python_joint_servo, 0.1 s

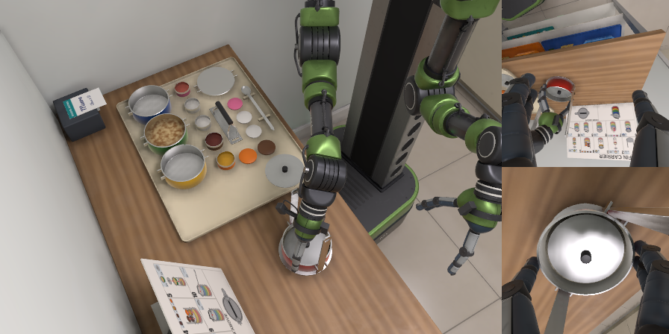R joints -50 36 54 -19 -54 -149, 523 268 53, 0 0 -100, -90 -44 0, 125, tips 0 -71 145, 12 71 147, -12 71 147. L joints 58 -8 137 16 -85 -161, 343 477 203, 38 -19 -91, 45 89 0, 126, tips 0 75 145, 12 -74 147, -12 -74 147. Torso joints 658. Base. Camera 879 571 1139, -30 -44 -85, -79 62 -4
right.servo_j([-0.878, 0.627, 0.935, -0.334, -0.935, -2.601])
right.gripper.move(0.125)
right.move_thumb(0.000, -0.071, 0.145)
right.move_index(0.012, 0.071, 0.147)
right.move_middle(-0.012, 0.071, 0.147)
left.servo_j([1.018, -0.145, 2.387, 0.274, -1.477, -2.813])
left.gripper.move(0.126)
left.move_thumb(0.000, 0.075, 0.145)
left.move_index(0.012, -0.074, 0.147)
left.move_middle(-0.012, -0.074, 0.147)
torso.move(0.658)
base.move(0.000, 0.000, 0.000)

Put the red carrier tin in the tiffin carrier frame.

right.servo_j([-0.878, 0.626, 0.936, -0.335, -0.935, -2.600])
right.gripper.move(0.126)
right.move_thumb(0.000, -0.075, 0.145)
right.move_index(0.012, 0.074, 0.147)
right.move_middle(-0.012, 0.074, 0.147)
